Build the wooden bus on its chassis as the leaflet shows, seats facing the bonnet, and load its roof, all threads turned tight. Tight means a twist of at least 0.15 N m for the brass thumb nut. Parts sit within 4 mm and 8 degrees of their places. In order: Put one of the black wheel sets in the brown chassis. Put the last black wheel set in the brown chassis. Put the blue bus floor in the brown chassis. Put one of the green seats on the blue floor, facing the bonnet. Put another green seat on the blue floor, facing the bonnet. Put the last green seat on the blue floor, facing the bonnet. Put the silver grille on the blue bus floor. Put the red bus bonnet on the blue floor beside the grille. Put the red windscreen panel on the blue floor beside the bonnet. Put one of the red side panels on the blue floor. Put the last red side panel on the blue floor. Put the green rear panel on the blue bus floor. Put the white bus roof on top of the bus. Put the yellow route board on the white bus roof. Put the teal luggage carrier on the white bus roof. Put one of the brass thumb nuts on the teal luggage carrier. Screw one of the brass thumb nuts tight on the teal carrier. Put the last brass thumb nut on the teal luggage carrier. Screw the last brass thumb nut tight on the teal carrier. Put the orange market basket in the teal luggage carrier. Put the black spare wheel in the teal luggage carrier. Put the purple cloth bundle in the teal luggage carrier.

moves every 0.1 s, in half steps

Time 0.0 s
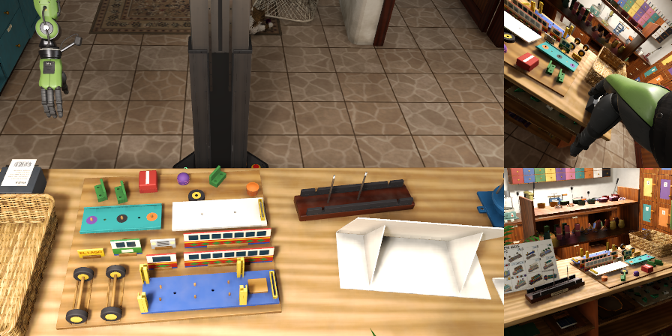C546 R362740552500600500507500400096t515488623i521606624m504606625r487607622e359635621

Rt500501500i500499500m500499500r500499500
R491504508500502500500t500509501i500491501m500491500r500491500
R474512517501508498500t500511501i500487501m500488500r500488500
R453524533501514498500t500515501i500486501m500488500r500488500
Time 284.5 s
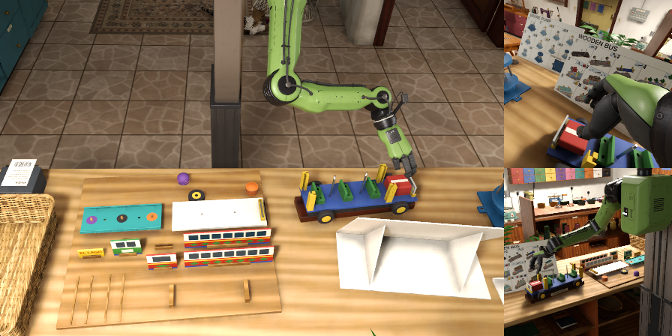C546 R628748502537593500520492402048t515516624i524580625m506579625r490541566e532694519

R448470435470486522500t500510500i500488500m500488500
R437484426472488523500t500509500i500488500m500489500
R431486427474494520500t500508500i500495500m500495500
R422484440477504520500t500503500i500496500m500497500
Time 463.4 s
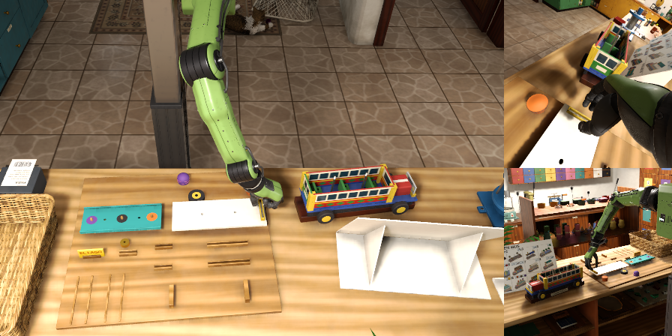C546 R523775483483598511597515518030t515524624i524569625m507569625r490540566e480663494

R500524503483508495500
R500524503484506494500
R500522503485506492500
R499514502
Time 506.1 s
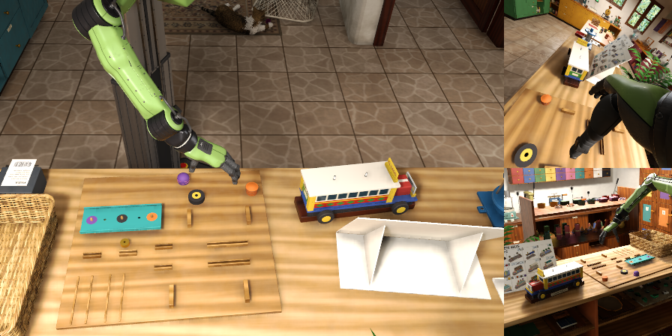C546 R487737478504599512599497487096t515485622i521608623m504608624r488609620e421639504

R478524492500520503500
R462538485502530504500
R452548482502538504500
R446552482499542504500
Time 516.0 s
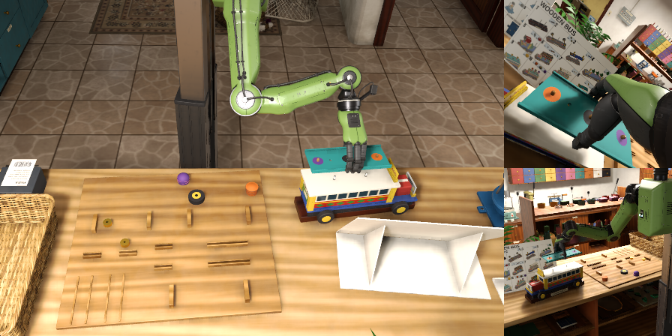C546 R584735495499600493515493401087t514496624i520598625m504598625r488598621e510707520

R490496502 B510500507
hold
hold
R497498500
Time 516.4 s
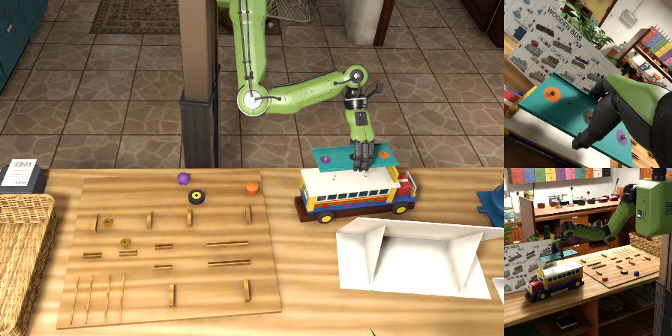C546 R589734497500600493517493402087t514496624i520598625m504598625r488598621e513707520

hold
hold
hold
hold
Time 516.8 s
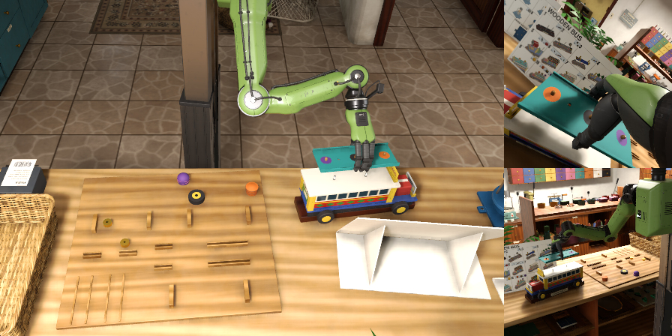C546 R590735497500600493517493402087t514496624i520598625m504598625r488598621e513707520

hold
hold
hold
R504522501503500500500
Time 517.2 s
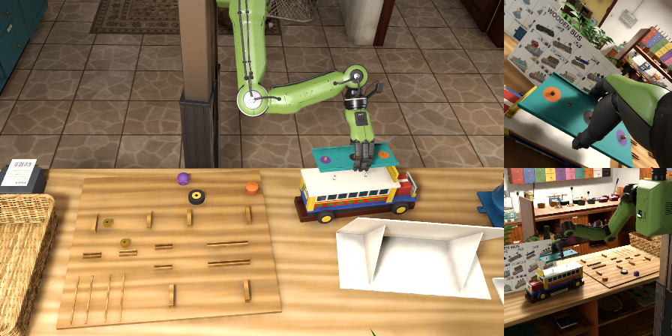C546 R590735497500600493517493402087t514496624i520598625m504598625r488598621e513707520

R504544501506498500500
R503554503507498501500
R503548503507498501500
R502530504
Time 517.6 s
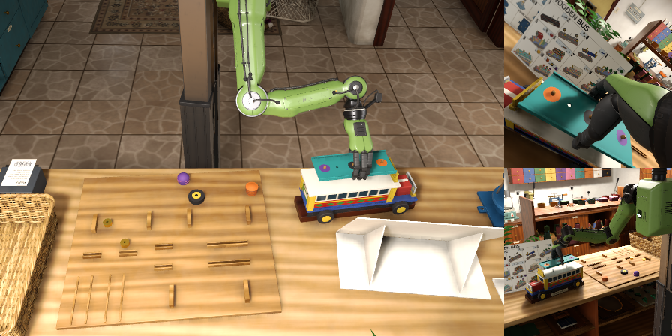C546 R591743497499600497518497402087t514496624i520598625m504598625r488598621e513709523

R500512503
hold
R500498500
R500498500
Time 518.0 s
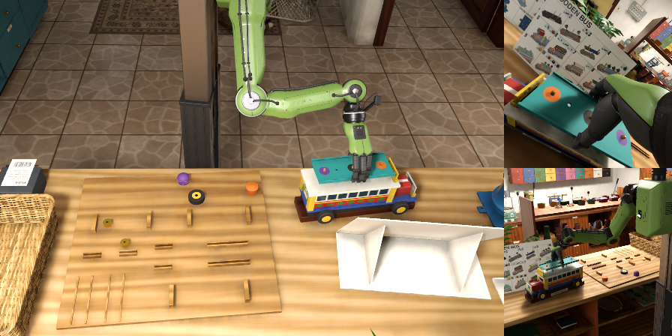C546 R591746498499600498519498402087t514496624i520598625m504598625r488598621e512710524

R500508500e500508500
R500520500e500520500
R502524501e502526501
R502514501e503518500
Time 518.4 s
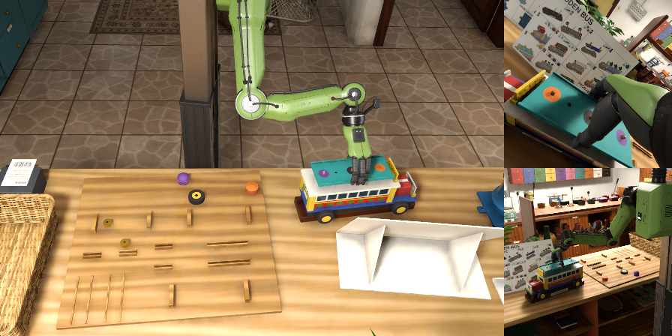C546 R591750497499600498519498402087t514496624i520598625m504598625r488598621e512713524

hold
hold
Rt501524501i500486502r500496501
hold
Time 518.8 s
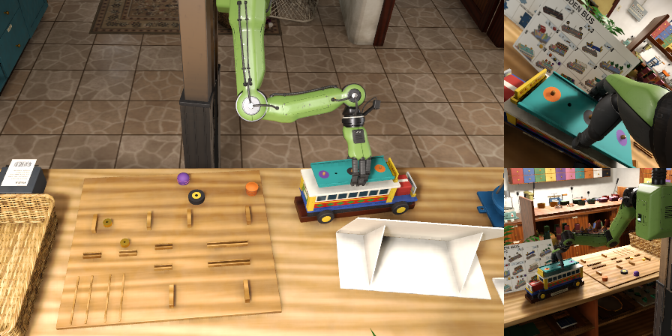C546 R591750498499600498519498402087t514496624i520598625m504598625r488598621e512714524

hold
hold
R497502500
hold
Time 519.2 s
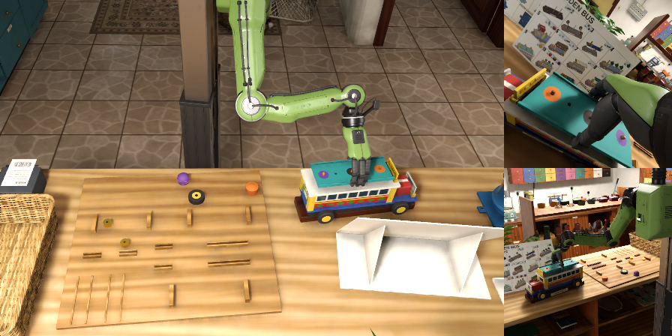C546 R591750497499600498518498402087t515496624i521598625m504598625r487598622e512714524

hold
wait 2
R500500500
R500504500
R500506500e502506501
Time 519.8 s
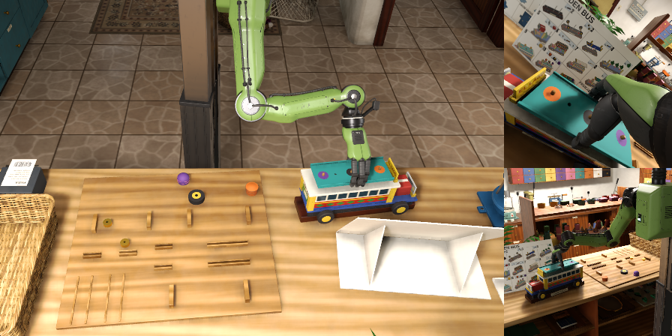C546 R591751497499600498519498402087t515496624i521598625m504598625r487598622e512714524

R500508500e503510500
R502506501t499524501m501492501r500497500e503510500
R502506501e502510501
R500508500e500508500
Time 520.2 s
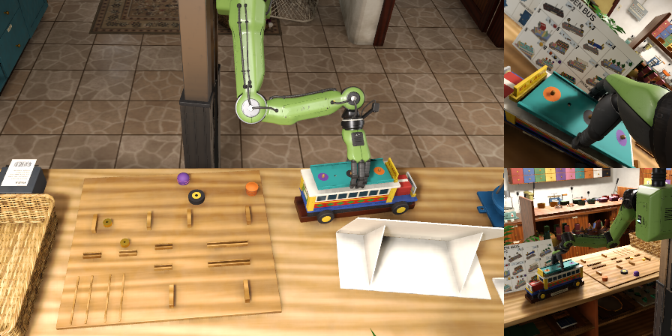C546 R591752497499600498519498402087t515496624i521598625m504598626r487598622e512716524

R499508502e500508500
R499506502e500506500
R500504500e502506501
R500502500
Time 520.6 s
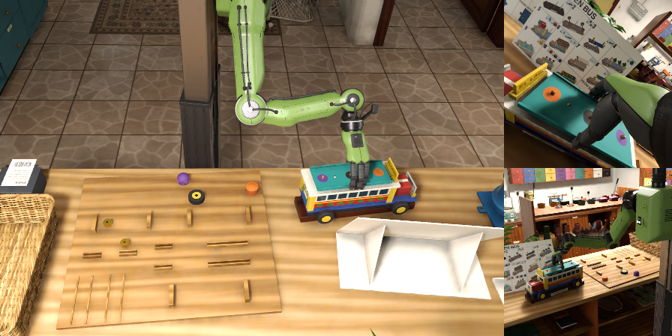C546 R591754497499600498518498402087t515496624i521598625m504598626r487599621e512717524

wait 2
Rt499514501i500492501m500495500r500498500
Rt500502500i500499500m500499500r500499500
Rt500499500i500501500m500501500r500501500
Rt500498500i500503500m500503500r500503500
Rt500498500i500504500m500504500r500504500
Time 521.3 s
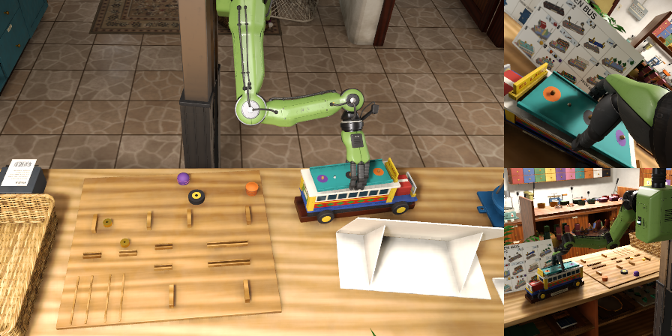C546 R591754497499600498519498402092t515493624i521600625m504600626r487600621e512717523

Rt500495499i500504500m500506500r500506500
Rt500493498i500506498m500507499r500507499
hold
Ri500503499
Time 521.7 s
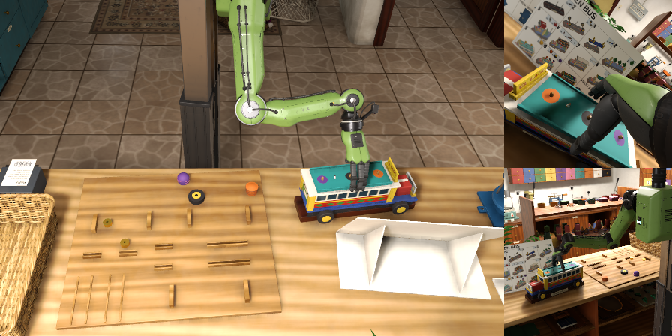C546 R591754497499600498519498402096t515487622i521606624m504607625r487607621e512717523

hold
hold
hold
R500488500499500502500
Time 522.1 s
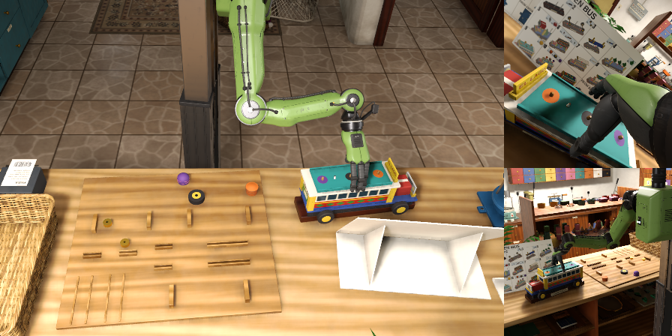C546 R591754497499600498519498402096t515486622i521607624m504608625r487608621e512717523

R502472501
R502450501496502502500
R500438503494502500500
R499456502
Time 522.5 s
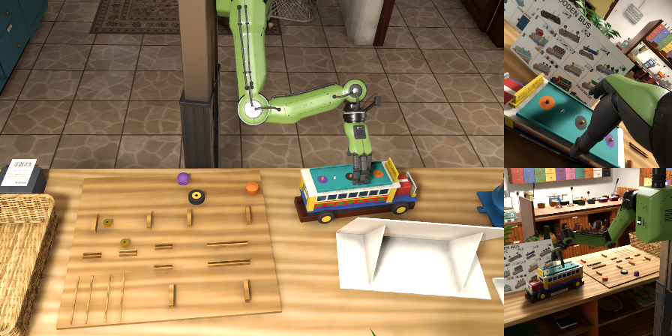C546 R591746497499600496518496402096t515486622i521607624m504608625r487608621e514715521

R500484500499500502500
hold
R500500500
hold
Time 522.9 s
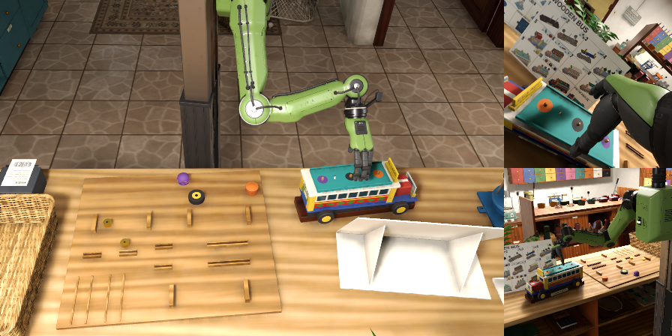C546 R591743497498600494518495402096t515486622i521607624m504608625r487608620e515715521

Ri499500500m500493500r500499501
Rt500501501i497499500m500467495r500478502
Ri496499500m501444475r501446487
Ri496499500m502448457r503436457
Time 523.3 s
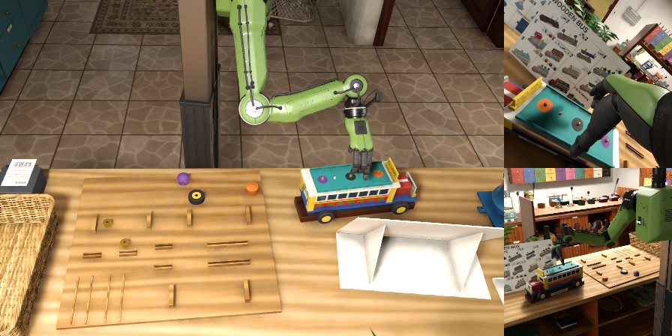C546 R591743498498600494518495402082t515487623i518606624m506562611r487568616e515715521

Rt501501501m500470457r503458447
Rm500490476r502486460
Rm501498491r501498486
Ri499500500m500499496r500500495
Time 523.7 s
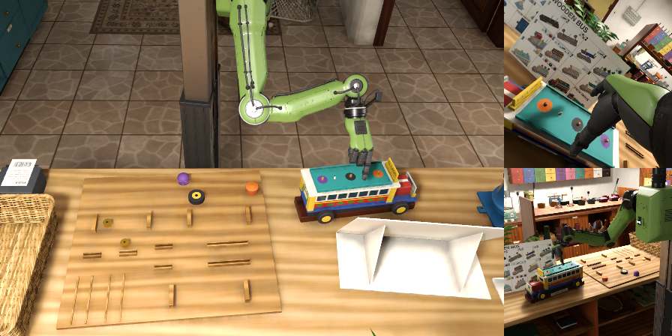C546 R591743498498600494518495402073t515487623i516606624m506544577r490540568e515715521

Rt499507502i499496502
Rt499515502i499488502
Rt500515501i500488501
Rt500510500i500486500
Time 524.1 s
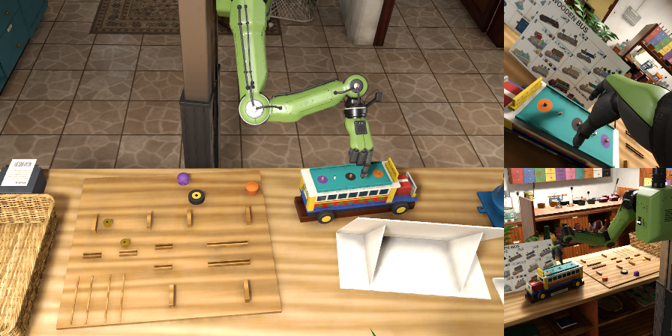C546 R591743497498600494518495402053t515501625i515594625m506543574r490540566e515715521

Ri500488500
Ri500487500
Rt500501498i500487500
Rt500509499i500495500
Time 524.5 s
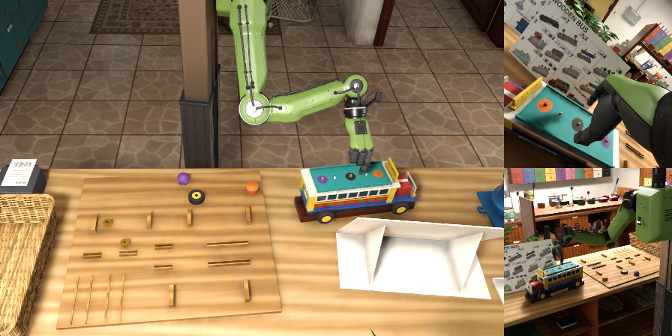C546 R591743498498600494518495402041t515505624i515577625m506543574r490540566e515715521

Rt500511500i500495500
Rt500511500
Rt500501500
Rt501505500i501491499m500501499r500500498
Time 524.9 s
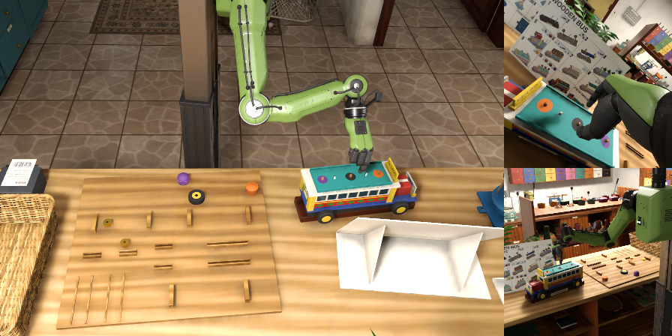C546 R591743498498600494518495402029t515515624i515575625m506543574r490540566e515715521

Rt500503500i500499500m500501500r500500499
Rt500504500r500500501
Rt500504500i500498500r500500501
Rt500502500i500501500 B495500502
